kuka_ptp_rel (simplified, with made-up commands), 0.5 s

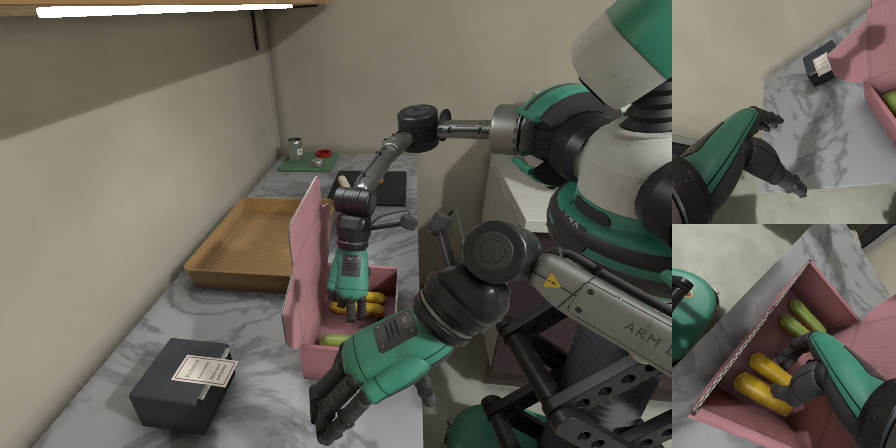R joints 95 40 -97 101 87 -65 -19, 477 -83 31, -1 -35 -94, 19 92 -35, 31, tips 15 22 125, 24 68 125, 6 68 125, -10 41 60, -22 41 55. L joints 91 76 -72 126 65 -78 54, 485 257 183, 1 0 -100, -100 -5 -1, 96, tips 15 12 123, 21 -106 124, 4 -106 125, -13 -107 122, -28 -104 102. Torso joints 224. Base. Camera 523 535 564, -2 -88 -48, -100 5 -5

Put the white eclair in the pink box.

R: PTP_REL {A1 6.87, A2 6.86, A3 4.07, A4 7.39, A5 4.50, A6 -6.04, A7 4.79}
R: GRIP(55.7)
R: SET_thumb({thumb_x -0.1, thumb_y -7.0, thumb_z 0.0})
R: SET_index({index_x 0.1, index_y 10.2, index_z 0.2})
R: SET_middle({middle_x 0.0, middle_y 9.1, middle_z 0.0})
R: SET_ring({ring_x 0.1, ring_y -0.2, ring_z 2.5})
R: SET_little({little_x 0.2, little_y -1.1, little_z 3.8})
L: PTP_REL {A1 0.11, A2 -0.27, A3 0.03, A4 0.13, A5 -0.10, A6 -0.34, A7 0.25}
